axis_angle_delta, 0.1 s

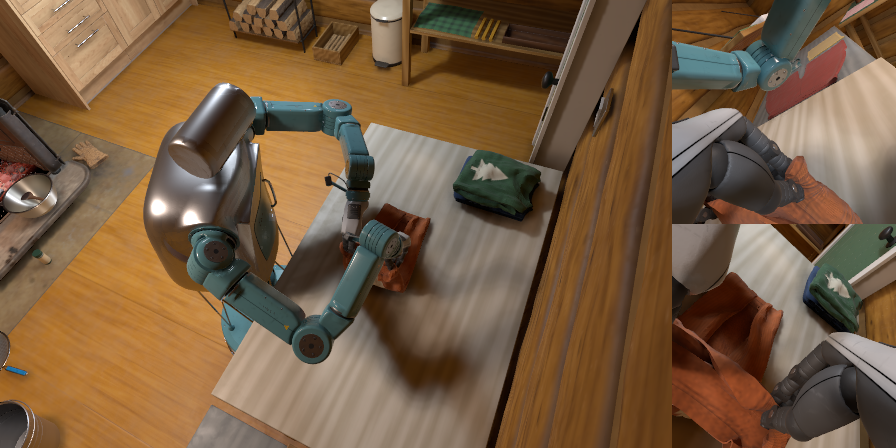R 515 -174 158, -9 -19 -98, 63 75 -21, 0, tips 16 34 125, 21 50 125, 6 49 125. L 396 -115 159, -12 -22 -97, 7 97 -23, 0, tips 15 -37 125, 22 -50 126, 7 -51 126. Base. Camera 479 -741 1223, -9 55 -83, 99 0 -11

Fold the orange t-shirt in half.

right position: 1.4 2.7 0.3; rotation: -0.83 0.51 0.23 2.2; gripper: 0.0; thumb: 0.4 4.0 -2.0; index: -0.2 -2.4 -1.3; middle: -0.1 -1.1 -0.6
left position: 1.4 2.5 0.3; rotation: -0.84 0.51 0.17 2.9; thumb: 0.5 -3.8 -2.0; index: -0.4 2.5 -1.3; middle: -0.2 1.4 -0.8
base: 0.0 0.0 0.0
